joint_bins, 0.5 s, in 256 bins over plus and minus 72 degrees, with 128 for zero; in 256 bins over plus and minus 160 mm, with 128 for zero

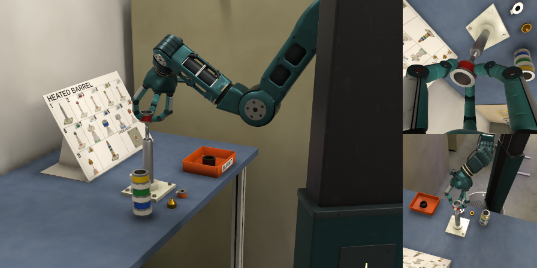R joints -63 24 100 -43 -89 -113, 384 413 242, 24 28 -93, -96 20 -18, 36, tips 0 -31 152, 14 8 148, -27 16 152. Torso joints 840. Base. Camera -1011 436 652, 94 -11 -32, -12 -99 0

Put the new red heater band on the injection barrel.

128 124 120 127 137 137 36 128 128 128 128 127 128 128 128 128 128 128 128 128
